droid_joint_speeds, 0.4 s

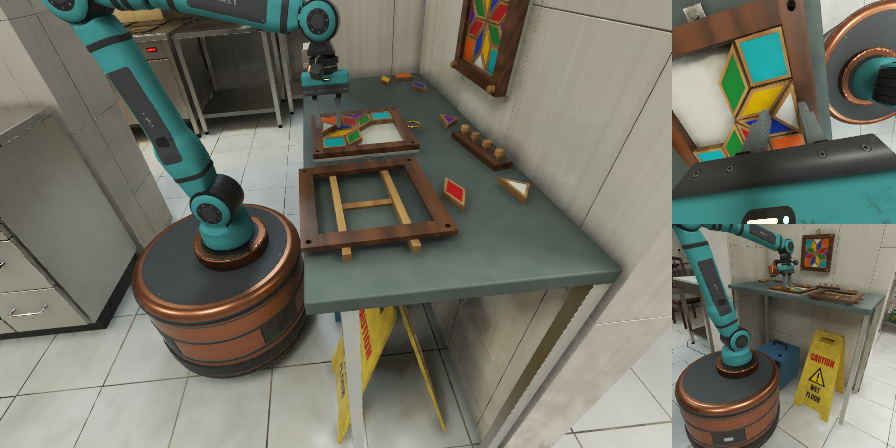R joints 12 -20 124 -6 75 -98, 438 -101 903, 0 -11 -99, -100 3 0, 39. Camera 396 -921 1232, 4 78 -63, 99 -10 -6

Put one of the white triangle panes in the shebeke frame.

[0.00, 0.00, 0.02, 0.00, -0.02, 0.00, 0.51]
